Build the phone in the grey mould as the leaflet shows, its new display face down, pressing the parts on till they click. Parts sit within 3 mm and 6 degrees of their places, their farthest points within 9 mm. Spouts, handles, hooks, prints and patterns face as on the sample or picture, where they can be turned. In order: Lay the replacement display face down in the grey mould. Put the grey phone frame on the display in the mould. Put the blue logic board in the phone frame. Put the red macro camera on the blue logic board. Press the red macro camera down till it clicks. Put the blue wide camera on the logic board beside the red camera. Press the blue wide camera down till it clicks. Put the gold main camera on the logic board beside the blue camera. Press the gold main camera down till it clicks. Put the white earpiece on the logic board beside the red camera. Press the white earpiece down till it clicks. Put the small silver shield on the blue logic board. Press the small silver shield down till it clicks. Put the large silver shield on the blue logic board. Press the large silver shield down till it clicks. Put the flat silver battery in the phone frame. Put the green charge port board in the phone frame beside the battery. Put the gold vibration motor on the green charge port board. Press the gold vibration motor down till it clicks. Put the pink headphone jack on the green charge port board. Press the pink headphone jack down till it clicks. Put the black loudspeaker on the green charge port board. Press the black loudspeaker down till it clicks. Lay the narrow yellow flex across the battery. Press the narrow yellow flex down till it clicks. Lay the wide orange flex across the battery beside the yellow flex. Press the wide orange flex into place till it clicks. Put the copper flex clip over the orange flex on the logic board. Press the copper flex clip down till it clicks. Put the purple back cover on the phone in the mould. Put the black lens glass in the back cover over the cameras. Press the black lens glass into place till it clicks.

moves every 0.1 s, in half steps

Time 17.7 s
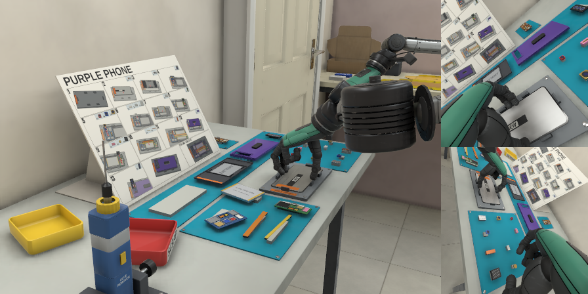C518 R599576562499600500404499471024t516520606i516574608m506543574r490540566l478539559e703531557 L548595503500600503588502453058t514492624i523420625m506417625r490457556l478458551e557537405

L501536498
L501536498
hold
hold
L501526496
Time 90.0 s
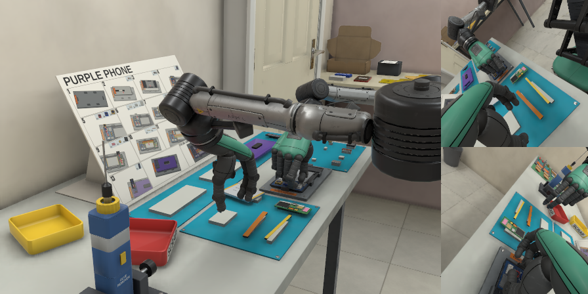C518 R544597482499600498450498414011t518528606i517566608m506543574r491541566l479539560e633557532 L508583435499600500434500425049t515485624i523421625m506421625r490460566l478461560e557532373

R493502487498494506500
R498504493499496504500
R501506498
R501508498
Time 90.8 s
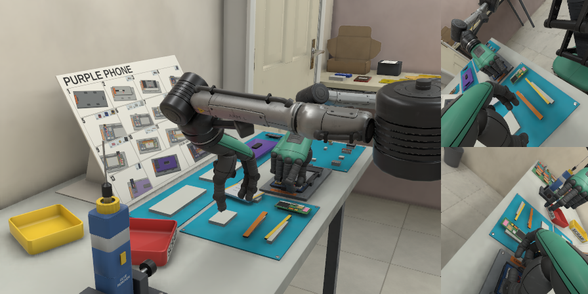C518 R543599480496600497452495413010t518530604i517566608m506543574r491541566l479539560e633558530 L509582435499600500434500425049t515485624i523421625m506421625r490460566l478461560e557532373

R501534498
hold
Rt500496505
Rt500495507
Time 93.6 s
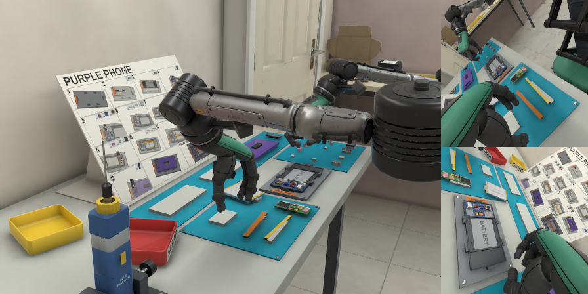C518 R555588528498600501404499472007t518531606i518563608m506543574r490540566l479539560e659552551 L508583435499600500434500425049t515485624i523421625m506421625r490460566l478461560e557532373

R521500588500542500500
R521502588501542498500e537486516
R521504588501540498500e533486514
R521506588500540500500e530488511
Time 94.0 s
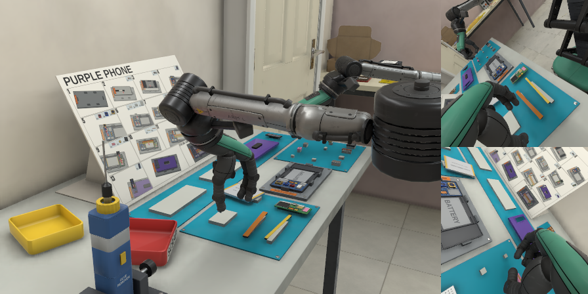C518 R560589545499600501400499500007t518531606i518563608m506543574r490540566l479539560e667550555 L508583435499600500434500425049t515485624i523421625m506421625r490460566l478461560e557532373

R520508586500540500500
R519508581500542500500
R518512570500542500500
R514516557500540500500
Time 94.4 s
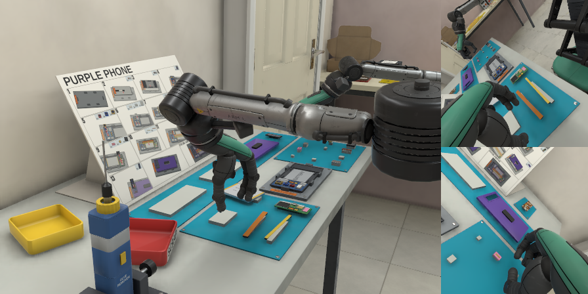C518 R563591561499600500404499528007t518531606i518563608m506543574r490540566l479539560e672549556 L508583435499600500434500425049t515485624i523421625m506421625r490460566l478461560e557532373

R509516545500538500500
R506514529500532500500
R503512516502524501500
R502508507502514501500
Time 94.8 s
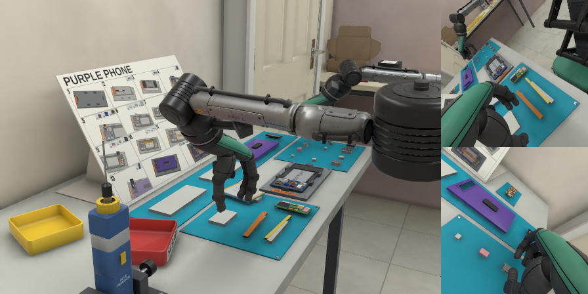C518 R564594566499600500412499547007t518531606i518563608m506543574r490540566l479539560e672550555 L508583435499600500434500425049t515485624i523421625m506421625r490460566l478461560e557532373

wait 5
R501500498
hold
R501500498
hold
hold
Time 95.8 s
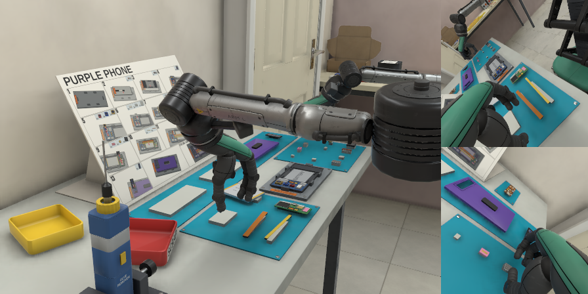C518 R564594566499600501412499548007t518531606i518563608m506543574r490540566l479539560e672551555 L508583435499600500434500425049t515485624i523421625m506421625r490460566l478461560e557532373

R502510501499498497500
R501520503
R501524503
R499520502
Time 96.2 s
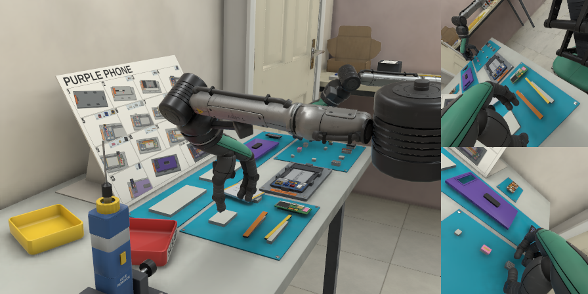C518 R565597567500600500412500547007t518531606i518563608m506543574r490540566l479539560e672552555 L508583435499600500434500425049t515485624i523421625m506421625r490460566l478461560e557532373

R500516500
R500512500
hold
R500502500
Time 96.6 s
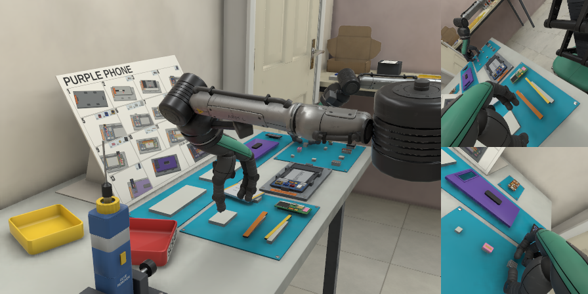C518 R565600567500600500412500547007t518531606i518563608m506543574r490540566l479539560e672552554 L508583435499600500434500425049t515485624i523421625m506421625r490460566l478461560e557532373

hold
Rt500505500i501495500
hold
Ri501495500
Ri500495500
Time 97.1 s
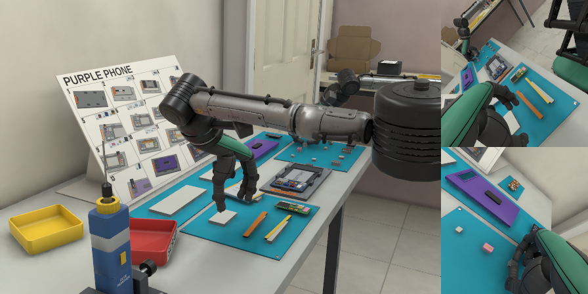C518 R565600567500600500412500547001t518535606i519558608m506543574r490540566l479539560e672552554 L508583435499600500434500425049t515485624i523421625m506421625r490460566l478461560e557532373

Rt500501500i500495500
Rt500499499i500498498m500500499r500500499l500500499
Rm500500497r500500497l500500498
Rt501503498i501497498l501500497
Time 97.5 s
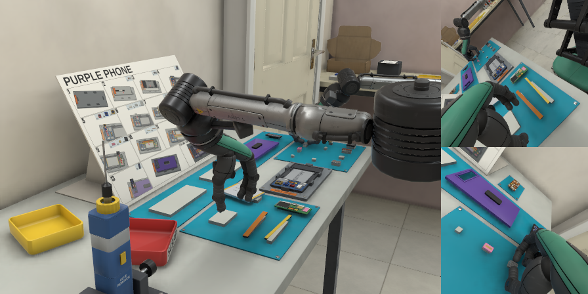C518 R565600567500600500412500547002t517533606i519557607m506543572r490540564l478539558e672552554 L508583435499600500434500425049t515485624i523421625m506421625r490460566l478461560e557532373

Ri500497500m500500497r500500497
Rm500500497r500501497l501501498
Rt500503499
R501498498m500501498l500501499
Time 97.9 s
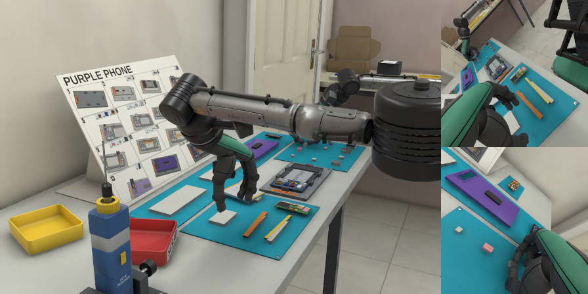C518 R565600567500600500412500547001t518534606i518557609m506543569r490541561l479540556e672552554 L508583435499600500434500425049t515485624i523421625m506421625r490460566l478461560e557532373

R499490489l500500499
R497480476
R491474449
R484476424e478500495
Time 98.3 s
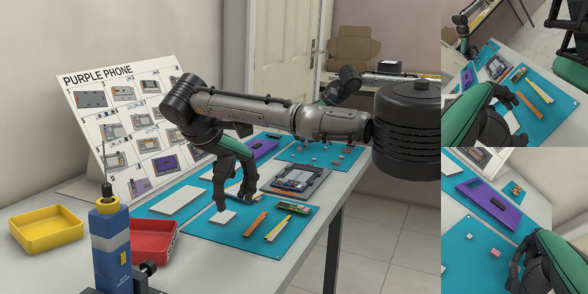C518 R563596560500600500412500547001t518534606i518556609m506544568r490541561l479540555e671552554 L508583435499600500434500425049t515485624i523421625m506421625r490460566l478461560e557532373

R480480404500502500500e469504492
R479484397
R481490393
R479490393500502500500
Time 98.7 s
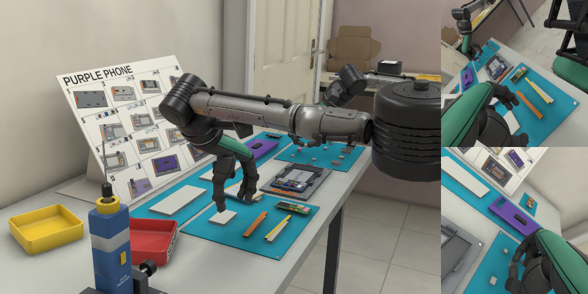C518 R559593539500600500413500549001t518534606i518556609m506544568r490541561l479540555e664554552 L508583435499600500434500425049t515485624i523421625m506421625r490460566l478461560e557532373

R479494393
R479496393499502497500
R479498393499502497500
R477500392500504500500e437512461
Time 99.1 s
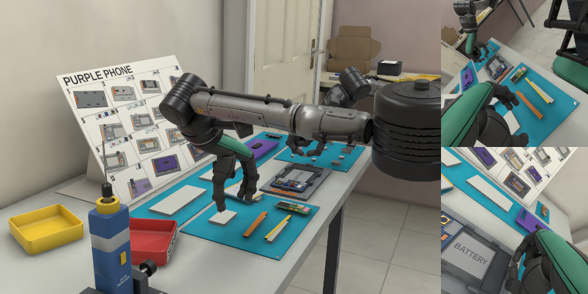C518 R555593518501600500413501550001t518534606i518556609m506544568r490541561l479540555e653559546 L508583435499600500434500425049t515485624i523421625m506421625r490460566l478461560e557532373

R478502395
R481502400500502500500
R484504409
R485506420500502500500
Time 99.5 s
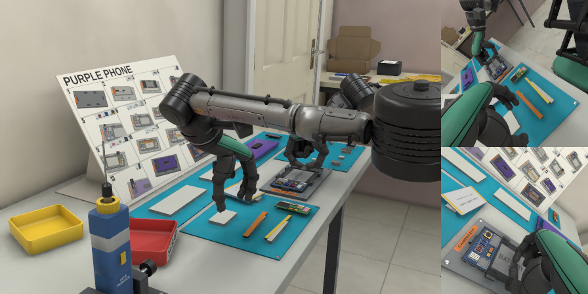C518 R551594498500600500414500551001t518534606i518556609m506544568r490541561l479540555e641561537 L508583435499600500434500425049t515485624i523421625m506421625r490460566l478461560e557532373

R488508438
R491508449
R494510467
R496510478
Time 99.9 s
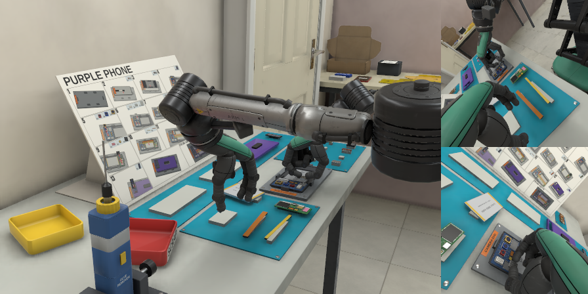C518 R549595489500600500415500552001t518534606i518556609m506544568r490541561l479540555e636563530 L508583435499600500434500425049t515485624i523421625m506421625r490460566l478461560e557532372

R499508491
hold
hold
R500498500
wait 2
R501502503
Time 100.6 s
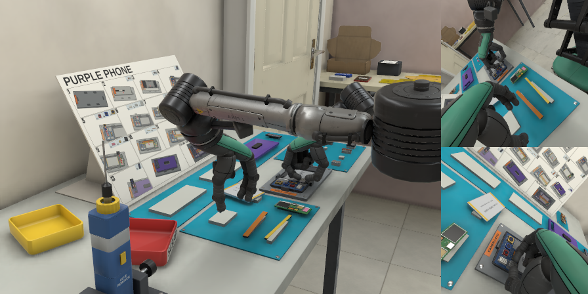C518 R549596488500600500415500552001t518534606i518556609m506544568r490541561l479540555e635563529 L508583435499600500434500425049t515485624i523421625m506421625r490460566l478461560e557532372

R501506504497500501500
R501508504497500503500
R499506504
hold
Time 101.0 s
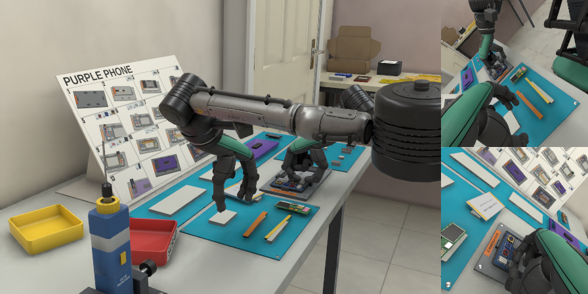C518 R549597489499600498415500552001t518534606i518556609m506544568r490541561l479540555e637564530 L508583435499600500434500425049t515485624i523421625m506421625r490460566l478461560e557532372

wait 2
R502502501
R502504501499500502500t500502499i501496497
R502506501
R501504498e501496504
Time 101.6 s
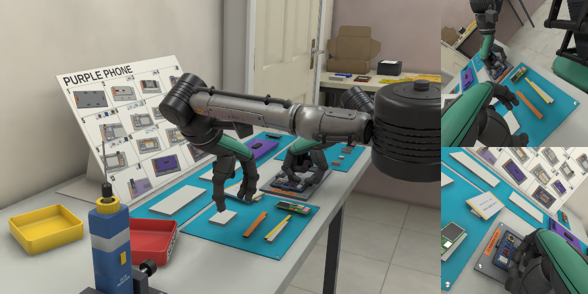C518 R549598489498600498415499552002t518534607i519556608m506544568r490541561l479540555e637564530 L508583435499600500434500425049t515485624i523421625m506421625r490460566l478461560e557532372

R501504498
Ri501498499
Rt500501500i500499500
Rt500499500i500501500
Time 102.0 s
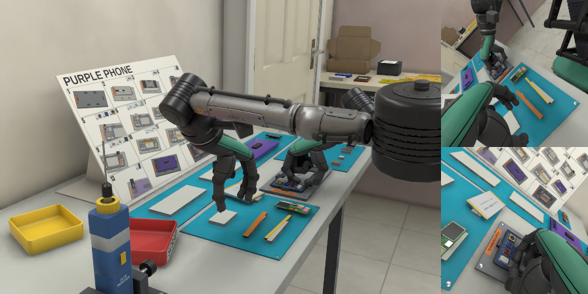C518 R549599489498600498415499552002t518534606i519556608m506544568r490541561l479540555e637564530 L508583435499600500434500425049t515485624i523421625m506421625r490460566l478461560e557532372

Rt500498500
Rt500497500i499502500
Ri499503500
Rt500501500
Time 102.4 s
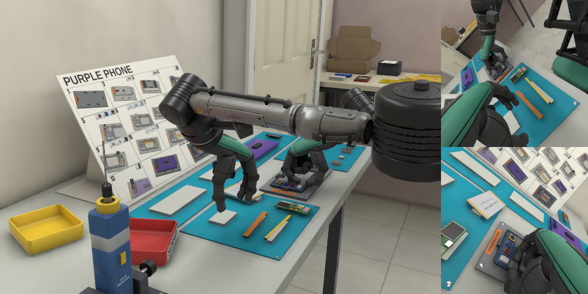C518 R549599489498600498415499552005t518531607i518558608m506544568r490541561l479540555e637564530 L508583435499600500434500425049t515485624i523421625m506421625r490460566l478461560e557532372

Rt500501500
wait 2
R500496500
R500492500t500498500i500504500
R500490500t500496500i499507500m500500502r500500502l500500502
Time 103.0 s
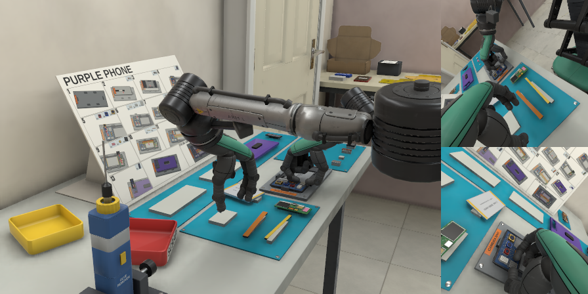C518 R549598489498600498415499552006t518532606i518560608m506544568r490541561l479540555e637564530 L508583435499600500434500425049t515485624i523421625m506421625r490460566l478461560e557532372

R497492501i499506500l500499502
R492494504504498501500i500503500m500499505l500499503
R487496509508494502500r500500502
R484498510508494502500m500500503r500500502
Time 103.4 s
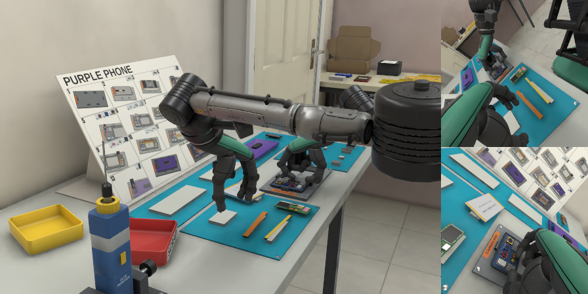C518 R548597489498600500414498551012t518528606i518566608m506543572r490541563l478539558e636563530 L508583435499600500434500425049t515485624i523421625m506421625r490460566l478461560e557532372

R485500508506494502500r500500502l501500502
R491502503m500500501
R496506501502498501500r500499501
R500508500r500499501
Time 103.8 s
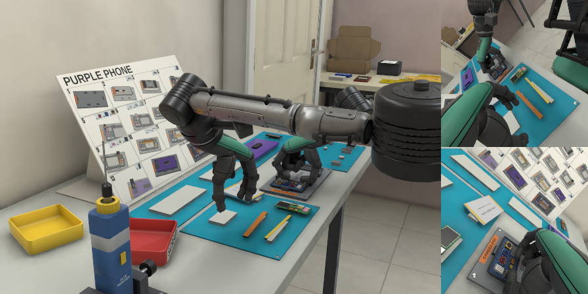C518 R545598491497600503412495548012t518528606i518566608m506543574r490541565l479539560e636562530 L508583435499600500434500425049t515485624i523421625m506421625r490460566l478461560e557532372

R502512501
R502516501
R501524503
R499530502
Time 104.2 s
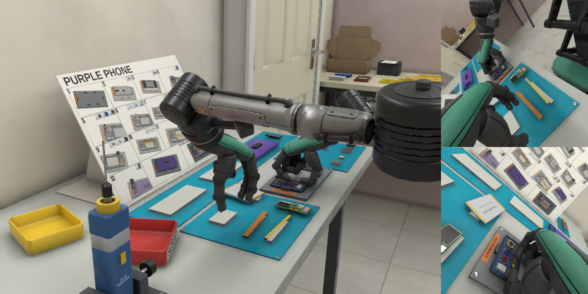C518 R545599490496600503412495548010t517529604i518566608m506543574r490540566l479539560e636563530 L509582435499600500434500425049t515485624i523421625m506421625r490460566l478461560e557532373

R499534502
R499534504
Rt501497505i499500501
Rt502497506
R500530506t502496506
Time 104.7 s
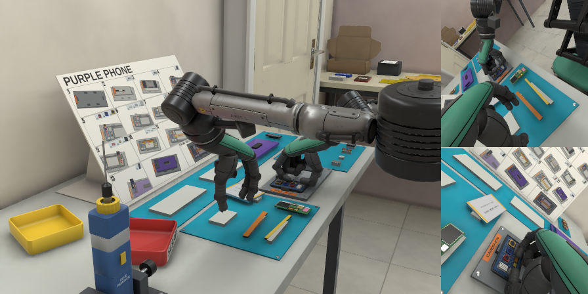C518 R545599490495600503412495548009t516530603i517566607m506543574r490540566l479539560e636563530 L509582435499600500434500425049t515485624i523421625m506421625r490460566l478461560e557532373

R500516506t503496507
R500500506t503495507
R501486504i499500501
R504478499499500497500t502495505i500499500
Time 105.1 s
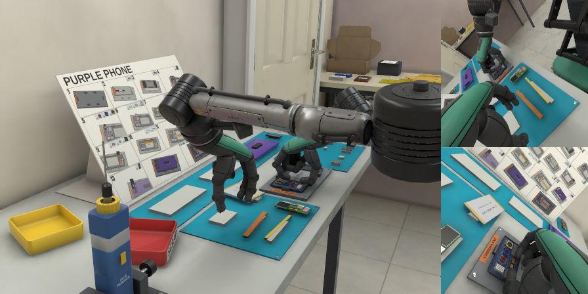C518 R545598491497600503412496548012t519527609i517566608m506543574r490540566l479539560e636563530 L508583435499600500434500425049t515485624i523421625m506421625r490460566l478461560e557532373

R515476492497500495500e496488505
R523480486497500495500t499501498i500500499
R518490491t498503497
Rt498503497
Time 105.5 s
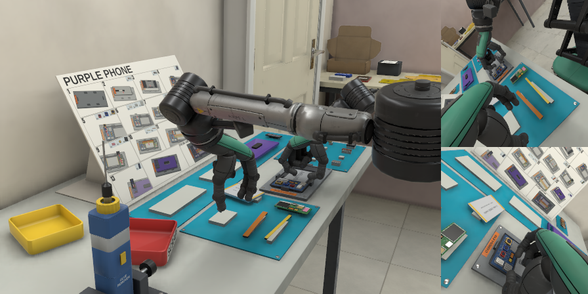C518 R549594489500600502412499548012t518527608i517566608m506543574r490540566l479539560e636562531 L508582435499600500434500425049t515485624i523421625m506421625r490460566l478461560e557532372

R500500500t499502498
hold
hold
R508490509t500497500i500502500
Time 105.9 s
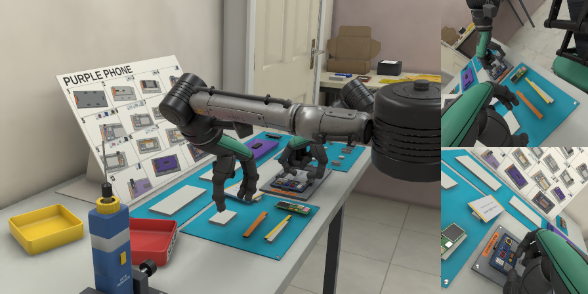C518 R549594489500600502412499548011t517529606i517566607m506543574r490540566l479539560e635562531 L508583435499600500434500425049t515485624i523421625m506421625r490460566l478461560e557532372

R515482519
R531480541
R544484560
R558488577
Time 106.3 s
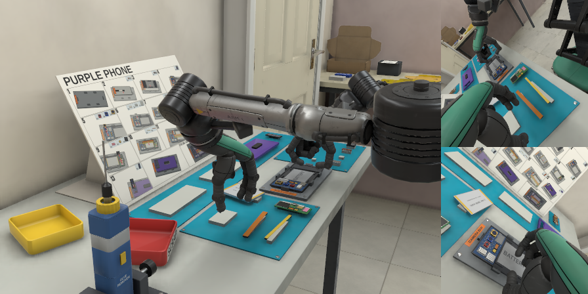C518 R555591498499600502412499548015t517526607i517568608m506543574r490540566l479539560e641561537 L508583435499600500434500425049t515485624i523421625m506421625r490460566l478461560e557532373

R562494582498500499500e578488560
R564498585e587484558
R562504584e591482551
R561508582499498497500
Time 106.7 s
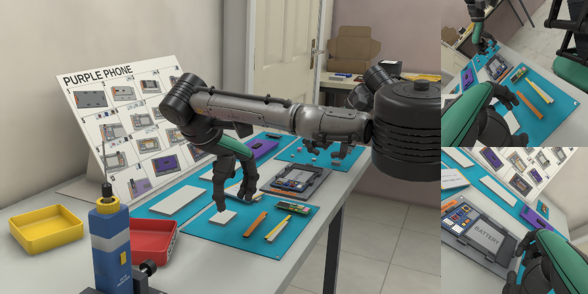C518 R568591515499600501412499548015t517526607i517568608m506543574r490540566l479539560e659558548 L508582435499600500434500425049t515485624i523421625m506421625r490460566l478461560e557532373

R557512574
R548516563
R535520549500500500500
R522522530
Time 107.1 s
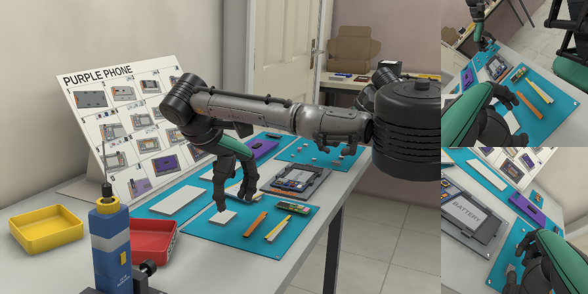C518 R577594527500600500412500547015t517526607i517568608m506543574r490540566l479539560e674555554 L508583435499600500434500425049t515485624i523421625m506421625r490460566l478461560e557532373

R512520516
R505512506
hold
hold
hold
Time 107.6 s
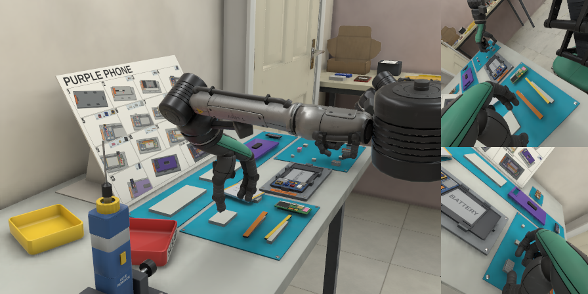C518 R578596528500600500412500547015t517526607i517568608m506543574r490540566l479539560e677555554 L508583435499600500434500425049t515485624i523421625m506421625r490460566l478461560e557532373

R500506500
R500512500
R502516501499500502500
R500512500
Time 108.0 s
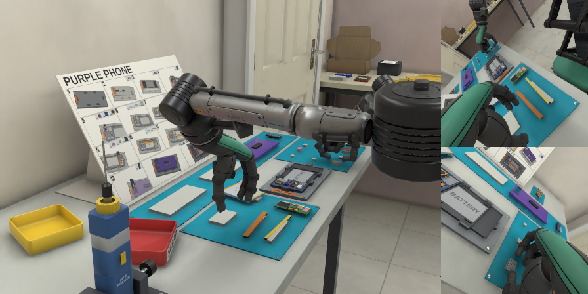C518 R578599528500600500412500547015t517526607i517568608m506543574r490540566l479539560e677555554 L508583435499600500434500425049t515485624i523421625m506421625r490460566l478461560e557532373

R500508500
R500506500
hold
hold
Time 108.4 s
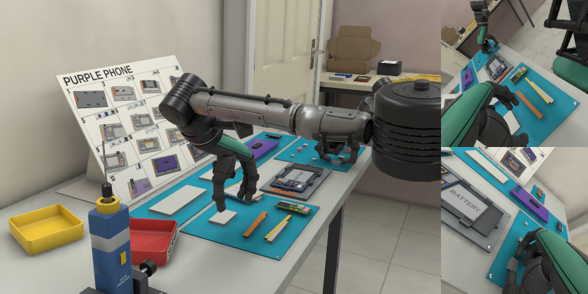C518 R578600528499600500412499547015t517526607i517568608m506543574r490540566l479539560e678556554 L508583435499600500434500425049t515485624i523421625m506421625r490460566l478461560e557532373

R500500500
Rt500505500i500495500
hold
hold
Rt500502500i500495500
